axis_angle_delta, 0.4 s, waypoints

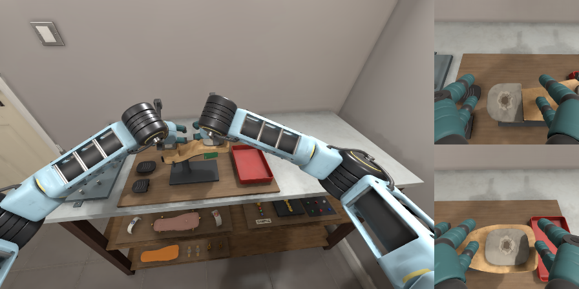R 597 -45 207, 72 -1 -69, -1 -100 1, 86, tips 19 -51 132, 19 51 131, -19 51 131, -19 -51 131. L 599 104 195, 72 -1 -70, -1 -100 0, 90, tips 19 53 131, 19 -53 131, -19 -53 131, -19 53 131. Base. Camera 139 -9 535, 76 -9 -64, -11 -99 0

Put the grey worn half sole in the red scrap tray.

right position: 0.2 0.0 -1.3; rotation: 0.63 0.19 0.76 0.1; gripper: 8.6; thumb: 0.0 0.0 0.0; index: 0.0 0.0 0.0; middle: 0.0 0.0 0.0; ring: 0.0 0.0 0.0
left position: -0.1 0.0 -2.6; rotation: -0.23 0.97 -0.01 0.1; gripper: 9.0; thumb: 0.0 0.0 0.0; index: 0.0 0.0 -0.1; middle: 0.0 0.0 -0.1; ring: 0.0 0.0 0.0
base: 0.0 0.0 0.0
